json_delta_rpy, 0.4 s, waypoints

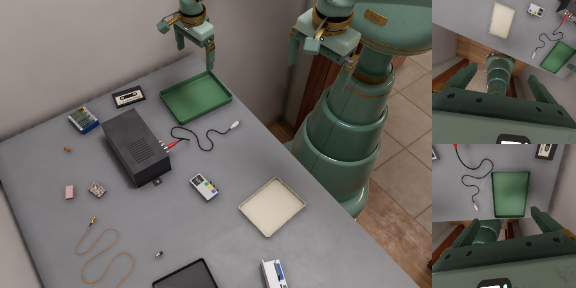R 462 -334 215, 0 0 -100, 0 -100 0, 110. L 450 32 390, 0 0 -100, 0 -100 0, 110. Base. Camera 992 292 947, -40 -41 -82, -71 70 0

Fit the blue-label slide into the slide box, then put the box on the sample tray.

{"right": {"position": {"x": 0.4, "y": 0.1, "z": 1.5}}, "left": {"position": {"x": 0.0, "y": 0.3, "z": -94.8}}, "base": {"forward": 0.0, "left": 0.3, "turn_left": 0.0}}
